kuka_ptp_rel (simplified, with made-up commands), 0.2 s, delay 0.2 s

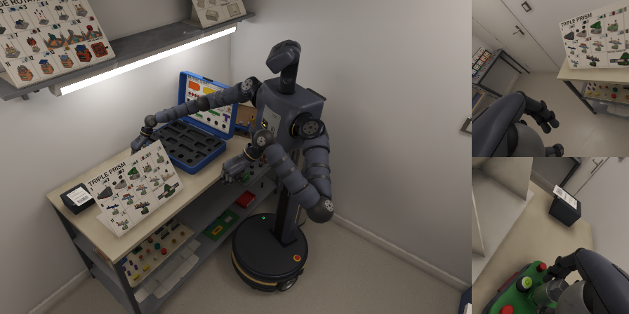R joints 44 49 -41 53 76 -47 -25, 637 -481 88, -1 0 -100, 98 21 -1, 29, tips 15 25 124, 23 69 125, 5 69 125, -10 43 56, -22 42 51. L joints 58 53 -31 133 70 -100 41, 438 202 388, -1 0 -100, -94 34 1, 21, tips 15 -29 125, 24 -65 125, 7 -65 125, -10 -41 66, -21 -39 60. Torso joints 843. Base. Camera 867 909 1192, -41 -65 -64, -86 51 2

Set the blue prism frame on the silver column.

R: PTP_REL {A1 0.05, A2 0.01, A3 0.02, A4 -0.04, A5 0.03, A6 -0.06, A7 -0.04}
R: GRIP(38.4)
R: SET_ring({ring_x 0.1, ring_y -0.6, ring_z 3.0})
R: SET_little({little_x 1.2, little_y -1.5, little_z 3.7})
L: GRIP(21.5)
